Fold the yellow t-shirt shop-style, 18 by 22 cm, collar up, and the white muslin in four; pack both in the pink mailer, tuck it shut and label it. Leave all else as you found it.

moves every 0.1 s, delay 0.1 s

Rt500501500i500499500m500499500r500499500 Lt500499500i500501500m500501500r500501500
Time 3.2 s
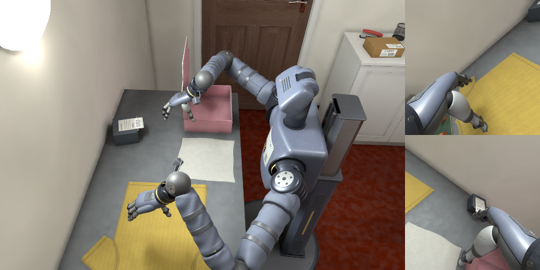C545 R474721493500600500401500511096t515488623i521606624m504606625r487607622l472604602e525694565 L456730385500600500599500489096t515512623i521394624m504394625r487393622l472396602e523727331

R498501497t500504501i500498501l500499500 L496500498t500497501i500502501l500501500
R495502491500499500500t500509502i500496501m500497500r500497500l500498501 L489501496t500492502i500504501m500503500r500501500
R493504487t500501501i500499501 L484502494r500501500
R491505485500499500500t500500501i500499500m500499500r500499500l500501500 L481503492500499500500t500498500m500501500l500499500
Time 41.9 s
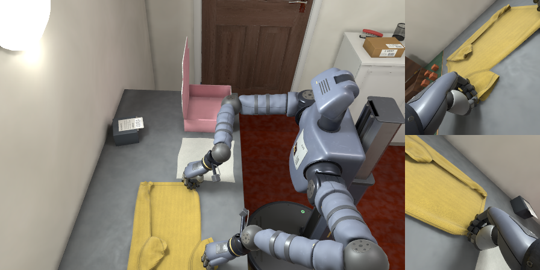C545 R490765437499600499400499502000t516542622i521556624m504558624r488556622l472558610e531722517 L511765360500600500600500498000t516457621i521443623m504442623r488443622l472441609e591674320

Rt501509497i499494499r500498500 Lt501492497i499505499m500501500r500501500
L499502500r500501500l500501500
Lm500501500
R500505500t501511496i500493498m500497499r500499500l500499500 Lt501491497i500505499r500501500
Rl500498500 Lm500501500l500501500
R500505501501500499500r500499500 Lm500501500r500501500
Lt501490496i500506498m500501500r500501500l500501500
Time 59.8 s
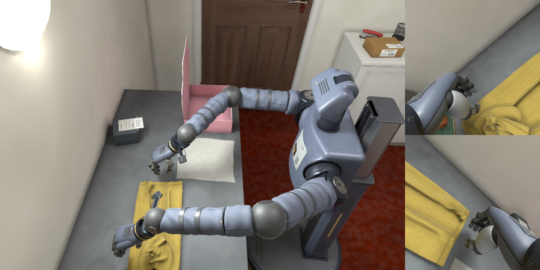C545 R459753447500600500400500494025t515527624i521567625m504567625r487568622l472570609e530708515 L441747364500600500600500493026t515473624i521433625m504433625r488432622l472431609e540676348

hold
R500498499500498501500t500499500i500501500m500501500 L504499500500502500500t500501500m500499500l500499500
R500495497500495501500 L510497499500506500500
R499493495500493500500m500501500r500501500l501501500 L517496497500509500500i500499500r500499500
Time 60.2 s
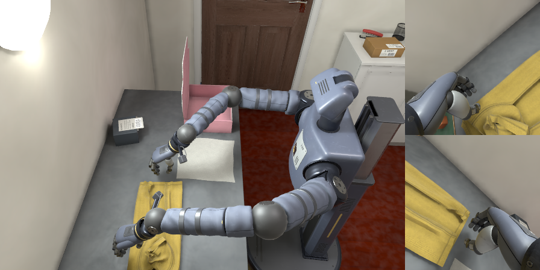C545 R459752446500600500400500491026t515526624i521568625m504567625r487568622l472570609e530708515 L442747364500600500600500490026t515474624i521433625m504432625r488432622l472430609e541676347

R499491494500491500500t500499500 L521495496500510500500
R499491492500489500500t500498500i500501500m500501500r500502500l500502500e500493498 L524495496500512500500t500501500i500499500m500499500r500499500l500499500
R499491492500488500500m500501500e500495498 L526494496500514500500i500499500r500499500
R499490491500487500500t500498500i500502500m500502500l500502500e500498497 L528493495500515500500t500502500i500498500m500498500r500498500l500498500
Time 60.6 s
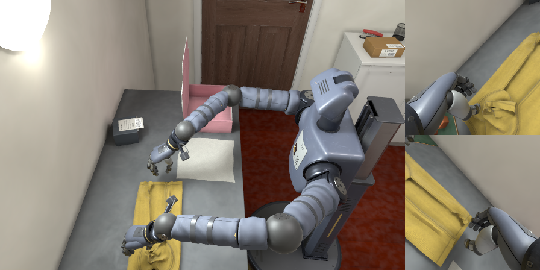C545 R458749443500600500403500477029t515525624i521569625m504568625r487569622l473571609e530706514 L451745363499600500596501474028t515475624i521432625m504431625r488431622l472429609e548677338

R499491489500486500500r500501500 L530493495500515499500r500499500
R498493488499486500500t500498500i500502500m500502500r500502500l500502500 L531494495500516499500t500502500m500498500r500498500l500498500
R499496488499485500500l500501500 L532493494500517499500i500499500r500499500
R499497487500485500500m500502500l500502500 L532493495500517500500t501502500i500499500r500498500l500498500
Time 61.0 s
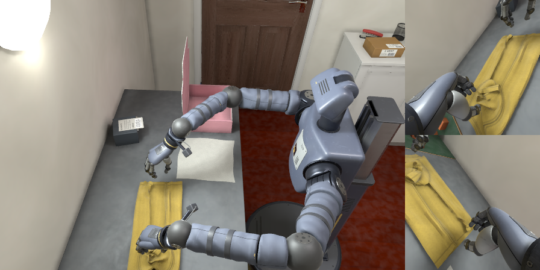C545 R457745438500600500410500457032t515523624i521571625m504571625r487571622l472573609e530706512 L464742361500600500587500451032t514476624i521430625m504429626r487429622l472427609e559681328

R500498487500485500500i500501500l500501500 L532493495500517500500i500499500m500499500r500499500
R501499487500485500500t500498500i500502500r500501500l500502500 L532493495500517499500t500502500i500498500m500498500r500499500l500498500
R502500486500486500500l500501500e501497490 L531493495500516499500r500499500
R503500486500486500500m500501500r500502500l500501500e501492490 L530493495500515499500t500502500
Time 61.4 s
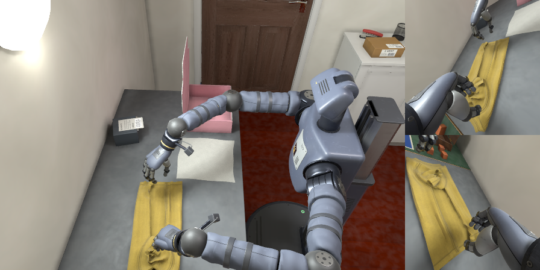C545 R458745432500600500422500437035t514522624i521572626m504572625r487572622l472575609e530708507 L478739359499600499572500431035t515478624i521428625m504428626r487428622l472425609e569688320

R504499486500486500500e501493489 L529493495500515499500i500499500r500499500
R503499486500488500500t501499500i500501500m500502500l500501500e501496486 L527494495500514499500i500499500m500499500r500499500l500499500
R503500487500489500500e501500486 L525495496500513499500t500501500r500499500
R503500488499490500500t500499500i500501500r500501500l500501500 L522495496500512499500t500501500i500499500m500499500r500499500l501498500
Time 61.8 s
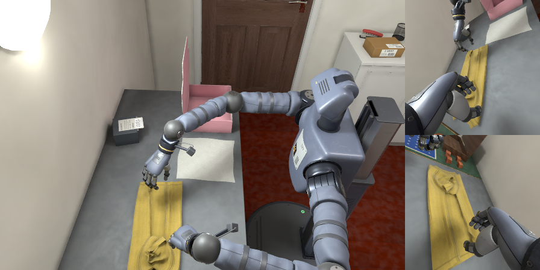C545 R459745426500600501436501423038t515521624i521573626m504574625r487574622l472576609e530705501 L491736356499600500555500417038t515480624i521427625m504427626r487426622l472424609e577695315

R504500490499491500500t500499500l500501500 L519495497500510499500r500499500
R503500493500493500500 L514497499500507500500l500499500
L507498499
R500500499 L502499500500501499500
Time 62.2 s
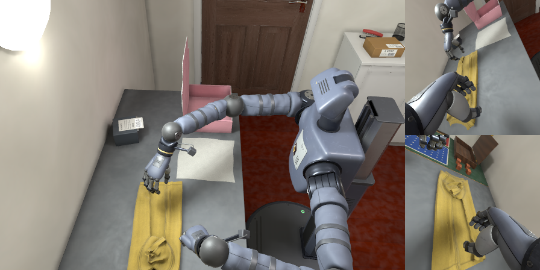C545 R460745422500600500446500416039t515520624i521574626m504574625r487575622l472577609e530706496 L498734355499600500544500410039t515480624i521426625m504426626r487425622l473423609e581700314

hold
hold
hold
L500501499
L501501497501499500500
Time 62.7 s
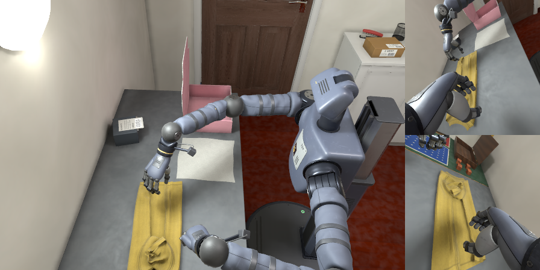C545 R460745422500600500446500416039t515520624i521574626m504574625r487575622l472577609e530706496 L498734355500600500543500410039t515480624i521426625m504426626r487425622l472423609e581699314

L501502495
L502502494501498500500
L503503493501498500500
L504505492502498500500e508507498
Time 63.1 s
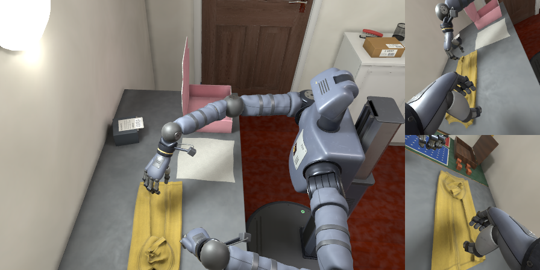C545 R460745422500600500446500416039t515520624i521574626m504574625r487575622l472577609e530706496 L499735354500600501545501411039t515480624i521426625m504426626r487425622l472423609e582701313

L504506492503498500500e507508498
L504507493503498500500e506510499
L504510493503498499500
L503510495504499499500
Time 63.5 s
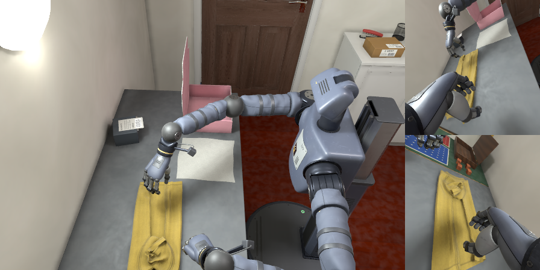C545 R460745422500600500446500416039t515520624i521574626m504574625r487575622l472577609e530706496 L501738350500600505548504412040t515480624i521426625m504426626r487425622l472423609e585706312

L503512498505500499500
Re500501500 L502513502505500499500e501520500
L501514505505501499500e499522501
L498513510505503500500e493523503
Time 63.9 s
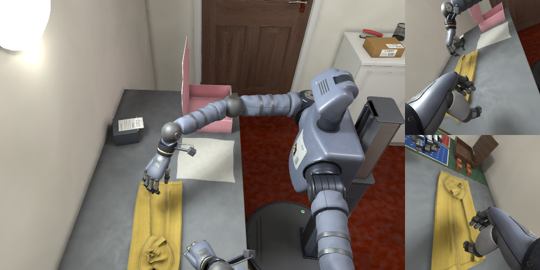C545 R460745422500600500446500416039t515520624i521574626m504574625r487575622l472577609e530706496 L502743349501599512549510413040t515480624i521426625m504426626r487425622l472423609e586713312

L497514514505504499500e491522504
L495513518505505499500e488520505
L494511522504506500500e484520507
L492509527504507500500e482517508
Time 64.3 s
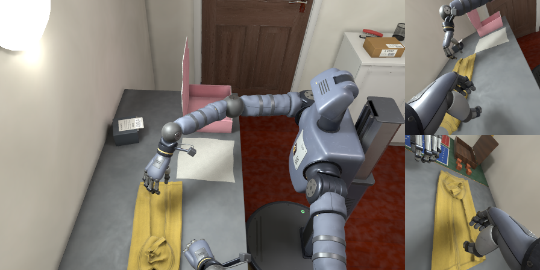C545 R460745422500600500446500416039t515520624i521574626m504574625r487575622l472577609e530706496 L501749356503598520544516411040t515480624i521426625m504426626r487425622l472423609e582723313

L492507531504509500500e477515510
L491504533503510501500e476513511
L491501534501510501500e474508512
L491499535500510501500e472504513
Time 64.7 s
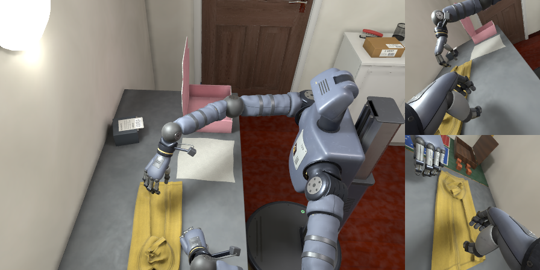C545 R460745422500600500446500416039t515520624i521574626m504574625r487575622l472577609e530706496 L497752369506597524531521407040t515480624i521426625m504426626r487425622l472423609e573730318

L492496535499511502500e473501513
L493494534498511503500e472498514
L493493533497511503500e475494513
L494493531496510503500e474491514
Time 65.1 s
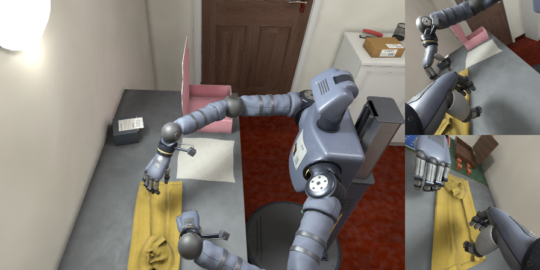C545 R460745422500600500446500416039t515520624i521574626m504574625r487575622l472577609e530706496 L493751384507597521515520403040t515480624i521426625m504426626r487425622l472423609e560731323

L496491528495510503500e477489513
L497491526495509503500e479489513
L497491523495508503500e481486512
L498491519495507503500e485486510
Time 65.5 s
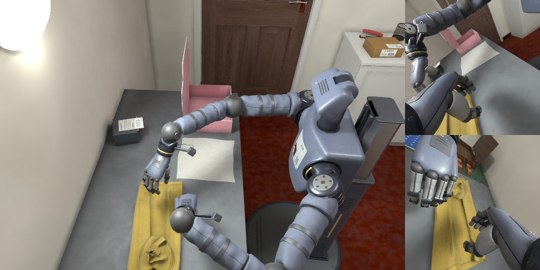C545 R460745422500600500446500416039t515520624i521574626m504574625r487575622l472577609e530706496 L491747396506599513499513401040t515480624i521426625m504426626r487425622l472423609e550726329

L498491516495507503500e486486510
L499493514495506503500e488488509
L499494511496504502500e491489507
L499495508497503502500e493492506
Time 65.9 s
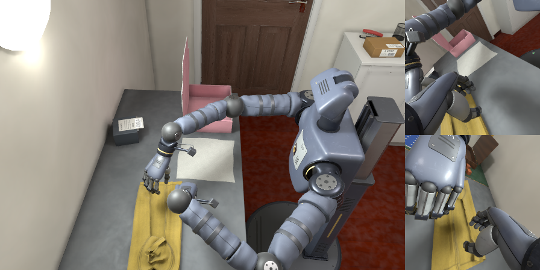C545 R460745422500600500446500416039t515520624i521574626m504574625r487575622l472577609e530706496 L490744403502600504489505401040t515480624i521426625m504426626r487425622l472423609e543720334

L499496506497503502500e496494504
L500497504e497496503
Le498496501
hold
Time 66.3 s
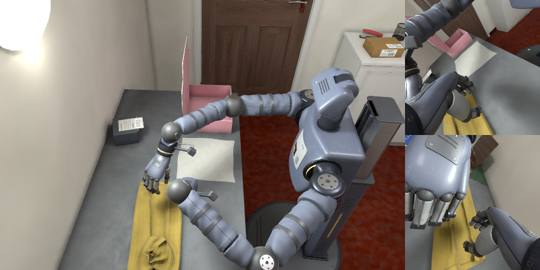C545 R460744422500600500446500416039t515520624i521574626m504574625r487575622l472577609e530706496 L489742406500600500484500401040t515480624i521426625m504426626r487425622l472423609e541717336

hold
hold
hold
B500500502
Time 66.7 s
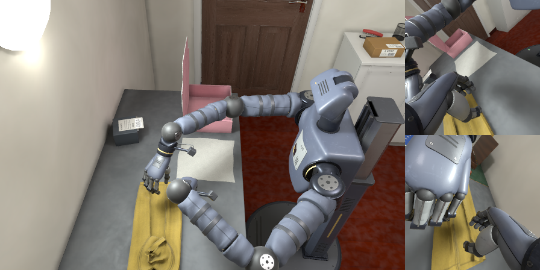C545 R460745422500600500446500416039t515520624i521574626m504574625r487575622l472577609e530706496 L489742406500600500485500401040t515480624i521426625m504426626r487425622l472423609e540716336

B500500510
B500500521
R501500498 B500500534
L501500498 B500500545
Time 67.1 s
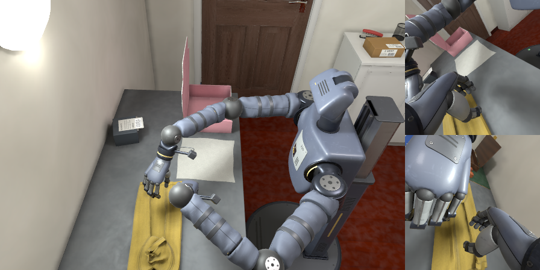C545 R461745416500600500449500414040t515520624i521574626m504574625r487575622l472577609e529706493 L491742400500600500489500401040t515480624i521426625m504426626r487425622l472423609e544716334

B500500554
B500500561
R501499499 B500500568
B500500573
